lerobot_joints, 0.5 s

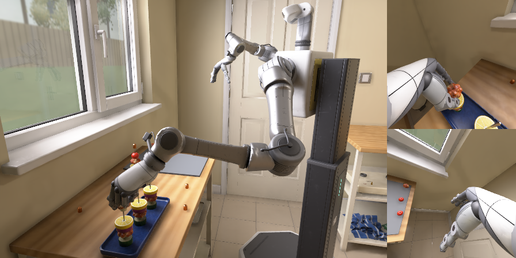R joints 91 50 -58 111 -111 96 -104, 559 -58 430, 0 0 -100, 100 0 0, 104, tips 9 -10 133, 25 112 135, 7 113 135, -11 113 131. L joints -33 41 47 98 32 -61 69, 197 869 147, 42 2 -91, 5 -100 1, 25, tips 13 -19 134, 16 -73 135, 7 -48 68, -11 -46 60. Torso joints 787. Base. Camera -397 1192 536, 67 -70 -26, -73 -69 -1
{"right_j1.pos": 90.8, "right_j2.pos": 50.4, "right_j3.pos": -58.1, "right_j4.pos": 110.9, "right_j5.pos": -110.9, "right_j6.pos": 95.6, "right_j7.pos": -103.7, "right_grip.pos": 100, "right_thumb_x.pos": 8.8, "right_thumb_y.pos": -10.0, "right_thumb_z.pos": 133.1, "right_index_x.pos": 24.9, "right_index_y.pos": 112.2, "right_index_z.pos": 134.9, "right_middle_x.pos": 6.5, "right_middle_y.pos": 112.7, "right_middle_z.pos": 135.3, "right_ring_x.pos": -11.4, "right_ring_y.pos": 113.1, "right_ring_z.pos": 131.3, "left_j1.pos": -33.3, "left_j2.pos": 41.1, "left_j3.pos": 47.3, "left_j4.pos": 98.4, "left_j5.pos": 32.1, "left_j6.pos": -61.4, "left_j7.pos": 68.9, "left_grip.pos": 24, "left_thumb_x.pos": 13.5, "left_thumb_y.pos": -19.5, "left_thumb_z.pos": 133.7, "left_index_x.pos": 16.1, "left_index_y.pos": -73.2, "left_index_z.pos": 135.1, "left_middle_x.pos": 7.2, "left_middle_y.pos": -48.3, "left_middle_z.pos": 67.9, "left_ring_x.pos": -10.9, "left_ring_y.pos": -46.2, "left_ring_z.pos": 60.3, "t1.pos": 787.4, "forward.pos": 0.0, "left.pos": 0.0, "turn_left.pos": 0.0}

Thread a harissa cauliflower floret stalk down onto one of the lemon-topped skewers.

{"right_j1.pos": 90.8, "right_j2.pos": 50.4, "right_j3.pos": -58.1, "right_j4.pos": 111.0, "right_j5.pos": -110.9, "right_j6.pos": 95.6, "right_j7.pos": -103.7, "right_grip.pos": 100, "right_thumb_x.pos": 8.8, "right_thumb_y.pos": -9.9, "right_thumb_z.pos": 133.1, "right_index_x.pos": 24.9, "right_index_y.pos": 112.2, "right_index_z.pos": 134.9, "right_middle_x.pos": 6.5, "right_middle_y.pos": 112.7, "right_middle_z.pos": 135.4, "right_ring_x.pos": -11.4, "right_ring_y.pos": 113.0, "right_ring_z.pos": 131.4, "left_j1.pos": -31.5, "left_j2.pos": 38.9, "left_j3.pos": 45.3, "left_j4.pos": 95.3, "left_j5.pos": 29.6, "left_j6.pos": -57.8, "left_j7.pos": 67.9, "left_grip.pos": 10, "left_thumb_x.pos": 10.5, "left_thumb_y.pos": -31.3, "left_thumb_z.pos": 131.8, "left_index_x.pos": 17.4, "left_index_y.pos": -61.3, "left_index_z.pos": 132.4, "left_middle_x.pos": 7.2, "left_middle_y.pos": -48.2, "left_middle_z.pos": 67.7, "left_ring_x.pos": -10.8, "left_ring_y.pos": -45.9, "left_ring_z.pos": 60.0, "t1.pos": 787.4, "forward.pos": 0.0, "left.pos": 0.0, "turn_left.pos": 0.0}
